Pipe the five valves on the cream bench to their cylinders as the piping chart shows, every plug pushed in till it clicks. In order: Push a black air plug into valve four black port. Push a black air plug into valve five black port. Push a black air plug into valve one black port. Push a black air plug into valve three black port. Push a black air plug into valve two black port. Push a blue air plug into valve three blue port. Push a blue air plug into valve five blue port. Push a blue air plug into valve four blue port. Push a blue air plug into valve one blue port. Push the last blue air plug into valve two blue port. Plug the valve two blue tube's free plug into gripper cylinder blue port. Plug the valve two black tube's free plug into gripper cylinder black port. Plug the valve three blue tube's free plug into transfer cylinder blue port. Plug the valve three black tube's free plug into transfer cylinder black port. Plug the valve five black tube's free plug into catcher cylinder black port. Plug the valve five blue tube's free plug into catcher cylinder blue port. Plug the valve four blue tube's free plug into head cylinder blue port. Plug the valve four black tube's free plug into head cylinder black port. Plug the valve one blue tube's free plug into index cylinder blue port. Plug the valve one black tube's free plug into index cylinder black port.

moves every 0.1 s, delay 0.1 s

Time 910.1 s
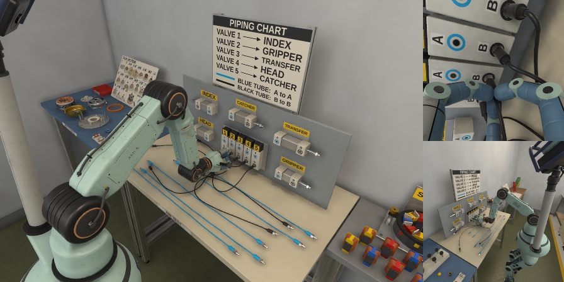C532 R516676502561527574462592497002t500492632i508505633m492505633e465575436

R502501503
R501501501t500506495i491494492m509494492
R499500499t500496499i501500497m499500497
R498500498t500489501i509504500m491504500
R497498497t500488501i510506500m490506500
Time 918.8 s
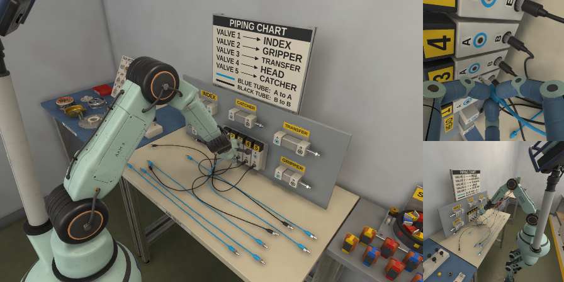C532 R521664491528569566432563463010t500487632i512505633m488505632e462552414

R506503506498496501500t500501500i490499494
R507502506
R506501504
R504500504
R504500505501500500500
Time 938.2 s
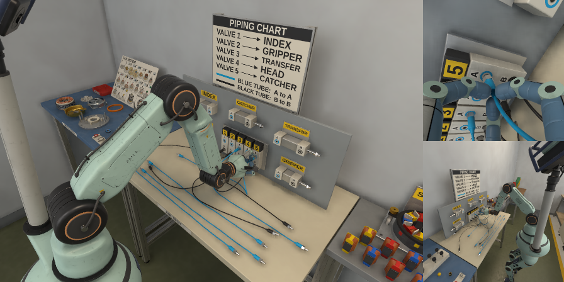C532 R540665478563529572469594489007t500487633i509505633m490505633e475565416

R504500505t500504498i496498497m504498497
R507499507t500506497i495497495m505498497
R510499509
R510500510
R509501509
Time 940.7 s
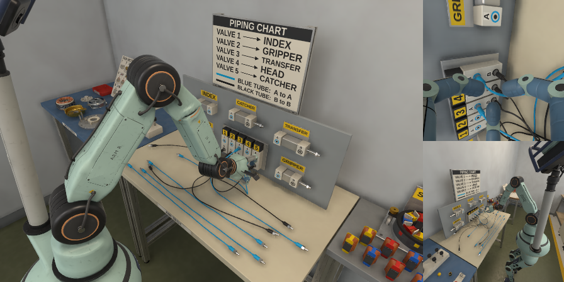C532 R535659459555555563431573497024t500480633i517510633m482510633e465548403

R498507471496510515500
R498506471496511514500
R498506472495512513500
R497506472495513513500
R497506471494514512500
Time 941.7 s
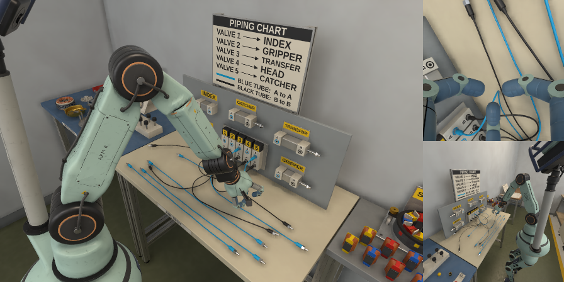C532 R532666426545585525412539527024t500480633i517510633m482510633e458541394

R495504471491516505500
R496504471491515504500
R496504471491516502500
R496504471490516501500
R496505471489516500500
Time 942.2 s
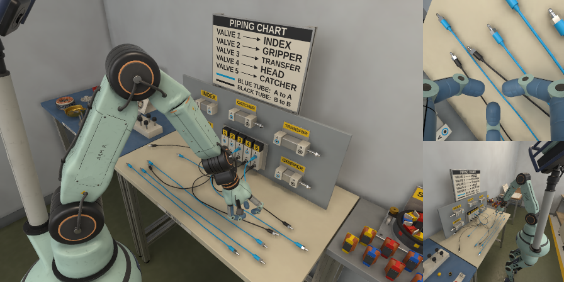C532 R530669409543590498420539546024t500480633i517510633m482510633e457540393

R497507472489515499500
R498510472489515498500
R499513474489514497500
R502519478489512497500
R505524483490509497500
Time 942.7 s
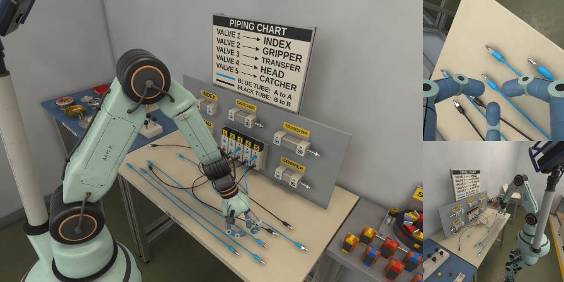C532 R529673393542585469436552556024t500480633i517510633m482510633e461543396

R504517491494505498500
hold
hold
hold
hold
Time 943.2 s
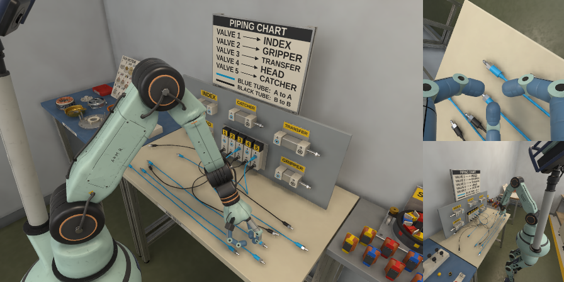C532 R530679389542582460441557557024t500480633i517510633m482510633e468549400

R506510495
R511518490500501500500
R512521488
R511518489
R508516492
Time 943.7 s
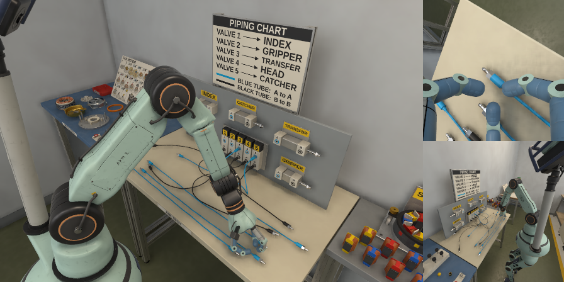C532 R534686385541582460441557557024t500480633i517510633m482510633e474554400

R506513494
R503510497
R501509499t500506500i496497500m504498500
R500506500
R501506500t500505500m505499500
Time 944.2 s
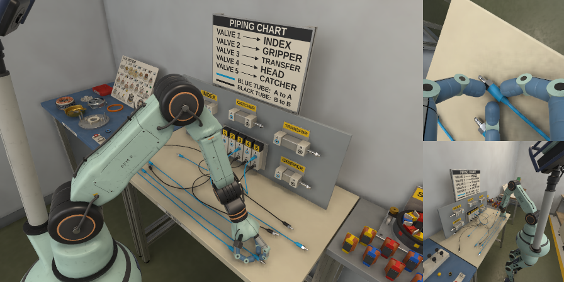C532 R536691384541582460441557557020t500483633i516507632m483507632e479559400

Rt500504500i495500501m505500501
Rt500499500i499503500m505500500
R501506499m505499500
Ri500503500m505499500
R501505499m505499500
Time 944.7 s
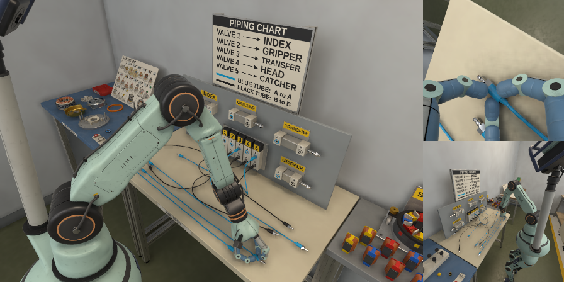C532 R536692384541582460441557557013t500484632i514504631m489504632e479559400

Rt500501500i497503500m502502499
Rt500503498i495501498m504501497
hold
R501503499t500503499
R501494501i495501498m505500497
R500484504500498499500
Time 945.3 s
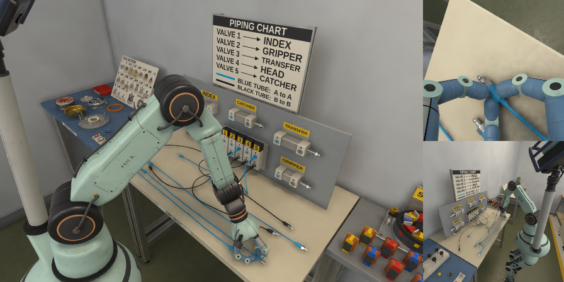C532 R536692384541582460441557557011t500485631i514504631m489503632e479559400

R498475510502494500500t500501500i494500498
R495471516504491501500
R493474524504487502500
R494479532504484503500
R494483537504482504500
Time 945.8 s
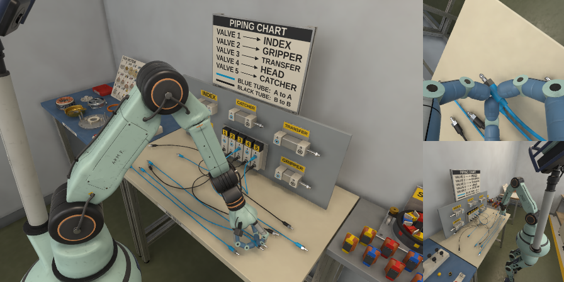C532 R535680391544584469433554552010t500487631i513506632m489504632e469549398

R494487537504482503500
R494490537504482503500
R494491537504483503500
R494491537504482502500
R494491537504482501500
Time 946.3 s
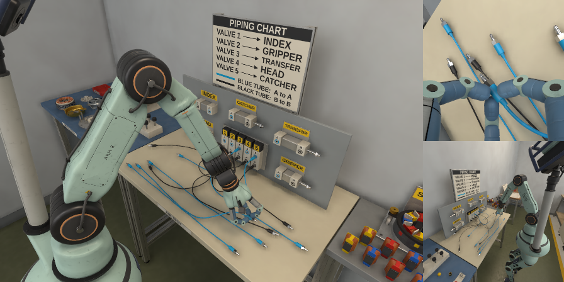C532 R531673411546588490417546530010t500487630i513506632m489504632e460543398

R494492537504482500500
R495492538504481500500
R495492537504482500500
R494491537504482499500
R494491537504482498500
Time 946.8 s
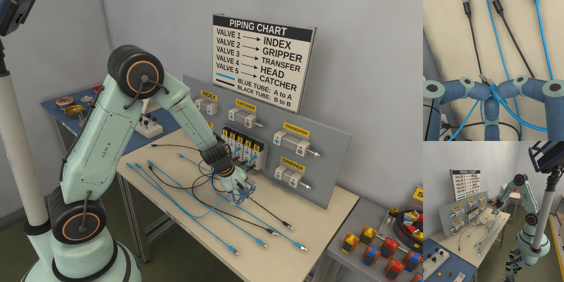C532 R528669433545589512411545503010t500487630i513506632m489504632e456542400

R494491537505482497500
R495492537505482497500
R495492537504482496500
R495492538504483495500
R496492538505483495500
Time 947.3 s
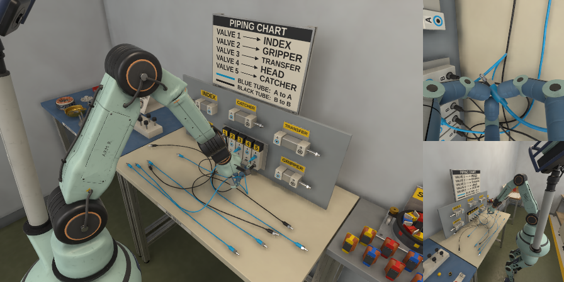C532 R525664453542585533417550477010t500487630i513506632m489504632e455542402

R498494539505483494500
R502496539505484493500
R507500539505485493500
R512504535504487493500
R515507526503491495500
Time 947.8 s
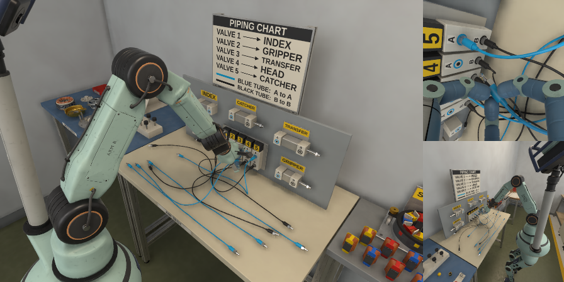C532 R525661475538577551433561458010t500487630i513506632m489504632e458546408

R515507518502495497500
R509504509
R503501503501500499500
hold
hold
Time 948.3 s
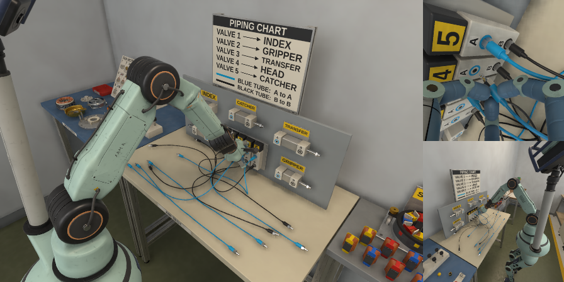C532 R530664484537573557440566454010t500487630i513506632m489504632e463551412

R503501504499494501500t500501499i494498496m506499496
R505501507497488503500i493498496m507499496
R506502505497489503500t500503499i492497496m508498496
R505501504
R504501504
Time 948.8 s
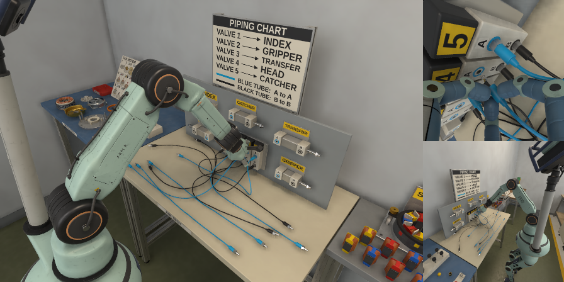C532 R531664486528576559445563446009t500488630i513506632m489503632e466554412

R504500505m509498495
R504500506503500498500t500501500i491496495
R503500505506502494500
R504500504508503492500
R505500505510504490500
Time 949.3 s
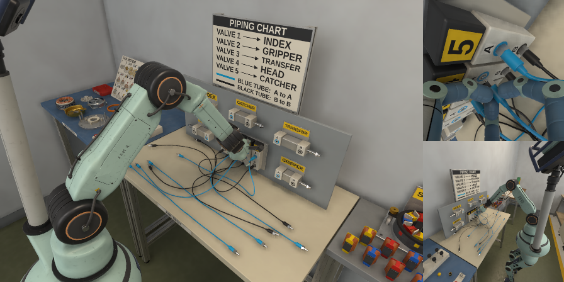C532 R533665488531572562446567449008t500490629i513507632m489504633e466555413

R506500505511504489500t500501500
R506500503508503491500
hold
Rm510497494
hold
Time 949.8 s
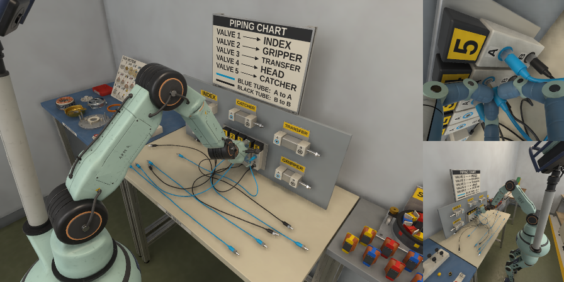C532 R534664489544558569454580461007t500491629i512507632m489503633e467556415

hold
hold
hold
hold
hold
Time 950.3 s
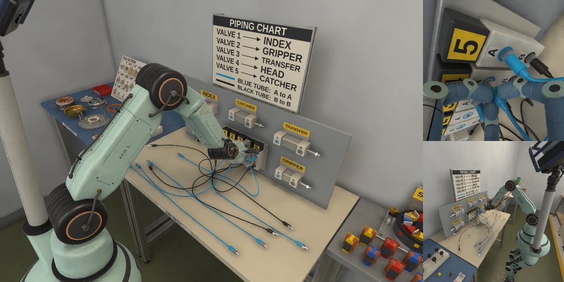C532 R534664489544558569454580461007t500491629i512507632m489503633e467557415

hold
hold
hold
Rt500500501i493496496m509498495
R502500502t500496502i497498498m503501497
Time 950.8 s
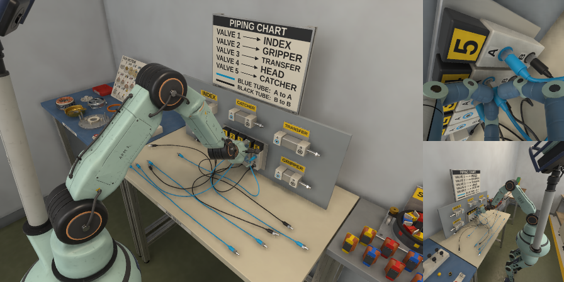C532 R534664489544558569454580461007t500491629i512507632m489503633e467557415

R501500501503501497500t500492503i502501500m497504499
R500501500506503495500t500491503i504502501m495506500
R497503497510505492500i504502501m495506500
R494505493512507490500m496505501
R492505491513508489500i502502501m496504501
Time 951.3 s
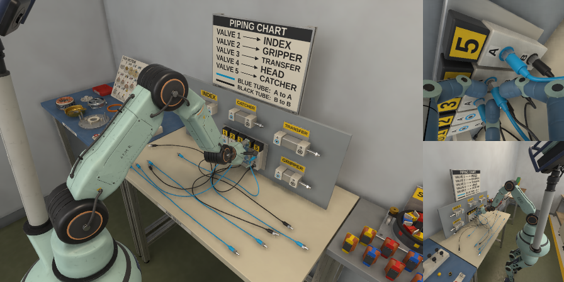C532 R534664489550549571458586471018t500482633i515508632m486507632e468558416

R492504491513507488500t500506500i496498500m502500501
R495503494508505492500m503498501
R499502498
Rt500505500i496497500m504497500
R501501500t500500499i496497500m505497500
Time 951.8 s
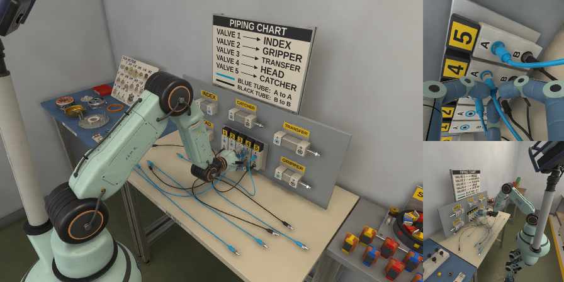C532 R531665486563529572469594489013t500487633i513508633m487508633e470564421

R502501501t500499500i496497500
R503501503i495498500m505497500
R504500505i495498500m501500499
R506499507t500504497i495498496m505497496
R509499509i495497496m506497496
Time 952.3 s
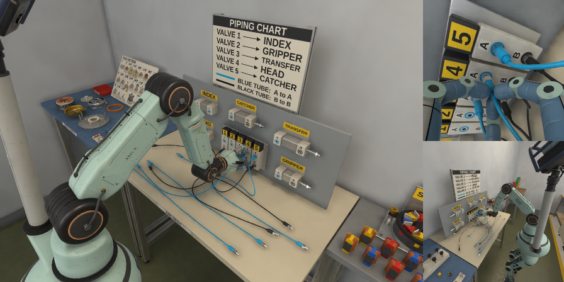C532 R532665486563529572469594489007t500486633i509505633m490505633e470565422

R510500511
R510500510t500505498i494496497
R507500507m508495497
R504500504t500506498i493495497m508495496
R500500501t500506497i492495495m509494495
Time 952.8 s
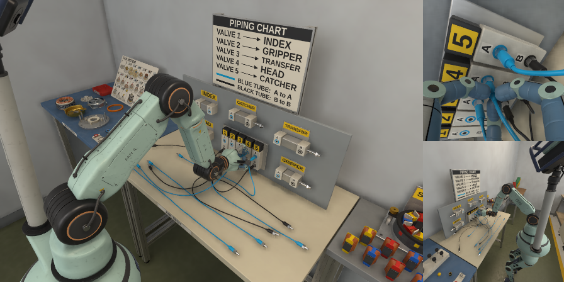C532 R533665488563529572469594489008t500487632i509506631m490507632e470565422

R500501501
Rt500507495i491494493m510493493
R501501501
Rt500508495i489494493m512493492
Ri489494492
R500500500t500505496i494496495m507495494
R499500499t500498498i502501498m499500498
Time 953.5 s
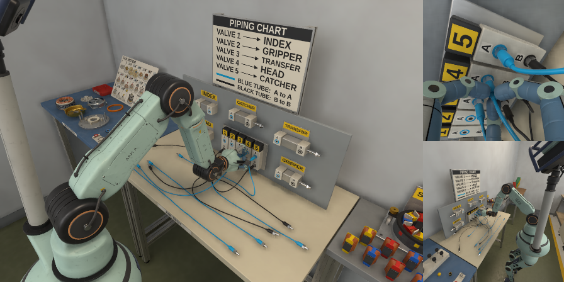C532 R533665487563529572469594489007t500487633i509505632m490506633e470565422

R498501498t500494500i508505500m493504500
R497499497t500493500i509506500m492505500
R496491495501500502500m491505501
R494484493501500505500t500498500i503502501m494504501
R492484486501501511500m495502500
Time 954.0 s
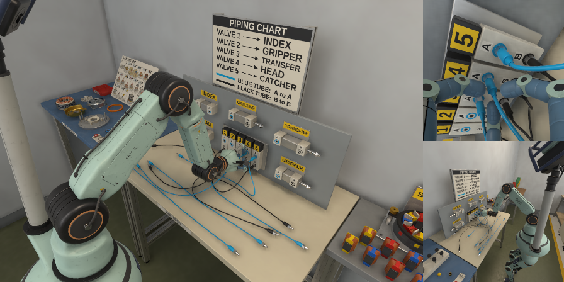C532 R532664486563529572468594490023t500480632i516510632m484510632e470563421

R490487480502502516500m498501500
R491492475501504519500m501499500
R492497474500505519500m503499500
R492501473499506518500
R493503474498507518500m502499500
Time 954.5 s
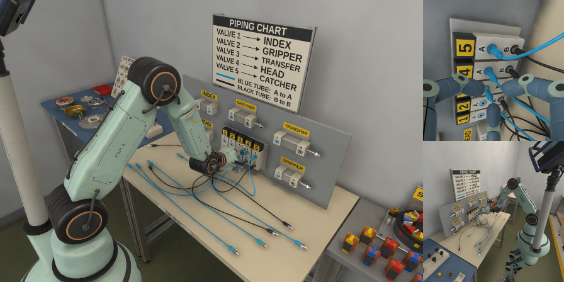C532 R527658475556545570442582494026t500480632i517510633m481511633e463551410

R494504473498508518500
R494506473497508517500
R494506473496509516500
R494506473496511516500
R494507472495512515500
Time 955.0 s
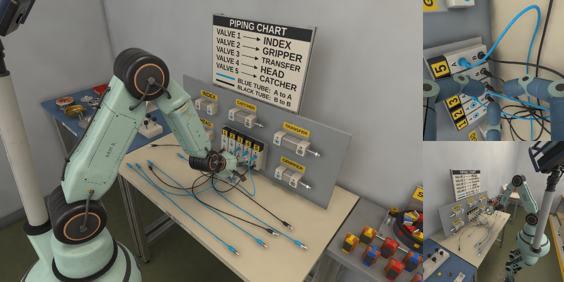C532 R523661460549564559419559502024t500480632i517510633m483510633e458544402

R494506472495512514500
R494506471494513513500
R493506471493514512500
R492505471492514511500
R492505471492515510500
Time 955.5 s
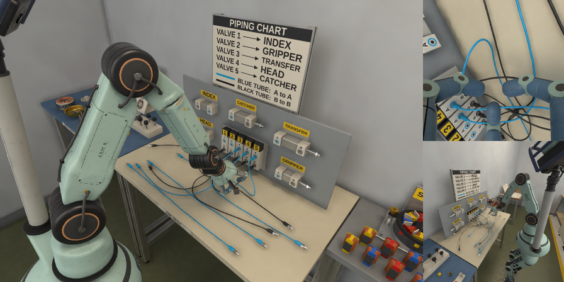C532 R520665444542581541409538518024t500480632i517510633m483510633e454539397

R492504470491516508500
R491504470491516507500
R490505470490516506500
R491504470489516504500
R491504471489516501500
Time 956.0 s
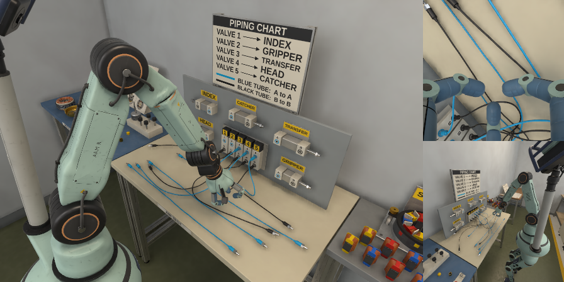C532 R515668426538591516413530539024t500480632i517510633m483510633e449537394

R491504471489516500500
R491506470488516499500
R492507471487515498500
R492510471486514496500
R494513473486513495500
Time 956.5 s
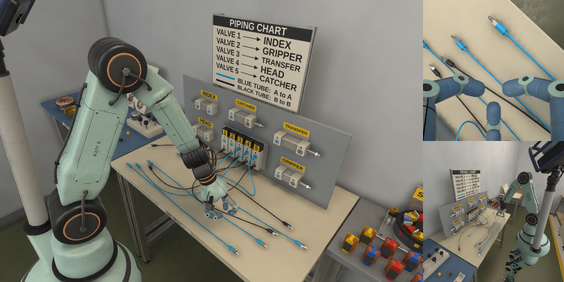C532 R511670409539591485427541555024t500480632i517510633m483510633e449537396

R499520477487511495500
R503525483489508496500
R503518490494505498500
R501507497498502499500
R499500499
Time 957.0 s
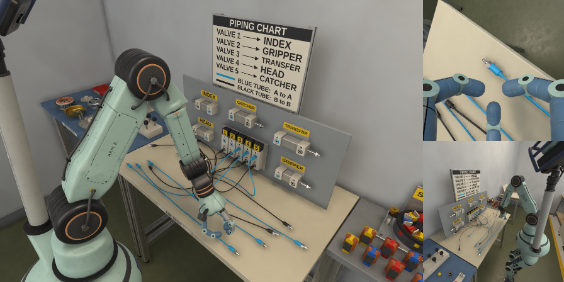C532 R510679398541582460441557557024t500480632i517510633m483510633e459545405

hold
R501501499
R506509495
R510517490500501501500
R512520488
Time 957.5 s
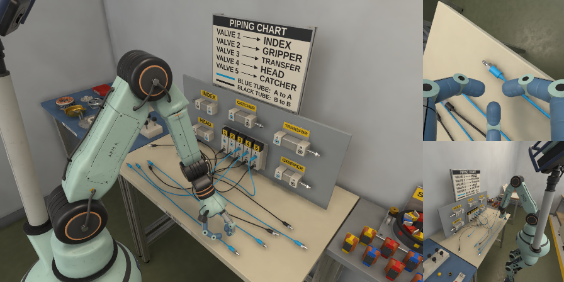C532 R511680396541582460441558557024t500480632i517510633m483510633e461547406

R511518490
R508515492
R506513494
R503510497
R501508499t500504500i496497500m504497500
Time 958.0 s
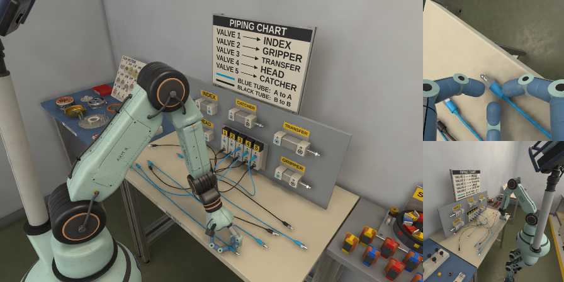C532 R516690391540582460441557558024t500480632i517510633m483510633e470554407

R500506500
R500506500t500504500i496499500m504499500
R501505499t500504500i495500500m505500500
R501505499t500499500i495501501m505500501
Ri495501501
